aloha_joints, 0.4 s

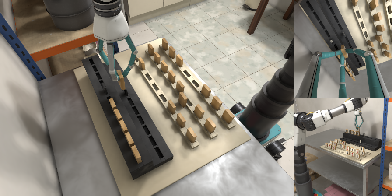R joints 114 35 -114 69 -71 82 90, 663 -188 1025, 7 1 -100, -50 86 -2, 6, tips 0 -7 198, 14 8 199, -5 0 198. Torso joints 337. Base. Camera 749 209 1457, -23 -53 -81, -89 46 -5
[1.991, 0.606, -1.990, 1.206, -1.241, 1.434, 1.568, 0.03, 0.000, -0.007, 0.198, 0.014, 0.008, 0.199, -0.005, 0.000, 0.198, 0.337, 0.000, 0.000, 0.000]

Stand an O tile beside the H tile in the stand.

[1.913, 0.524, -1.987, 0.987, -1.231, 1.419, 1.430, 0.00, 0.000, 0.003, 0.194, -0.005, -0.004, 0.191, 0.010, -0.005, 0.192, 0.336, 0.000, 0.000, 0.000]
